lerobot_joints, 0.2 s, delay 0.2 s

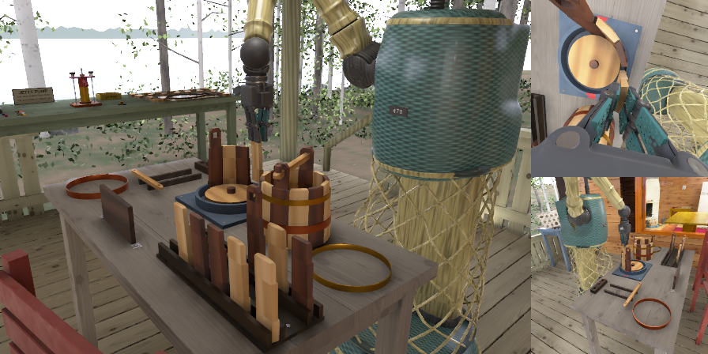R joints 156 24 9 132 -45 -36 136, 534 -250 987, -3 1 -100, -99 12 3, 11. Torso joints 623. Base. Camera 1326 687 1271, -63 -71 -32, -75 66 1
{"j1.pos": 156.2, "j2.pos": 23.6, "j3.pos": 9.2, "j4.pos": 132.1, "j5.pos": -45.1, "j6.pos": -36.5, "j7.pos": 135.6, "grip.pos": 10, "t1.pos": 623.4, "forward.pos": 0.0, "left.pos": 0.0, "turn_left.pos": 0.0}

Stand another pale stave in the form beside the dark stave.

{"j1.pos": 156.2, "j2.pos": 23.9, "j3.pos": 7.7, "j4.pos": 132.7, "j5.pos": -45.9, "j6.pos": -35.7, "j7.pos": 135.1, "grip.pos": 0, "t1.pos": 622.7, "forward.pos": -0.1, "left.pos": 0.0, "turn_left.pos": 0.0}
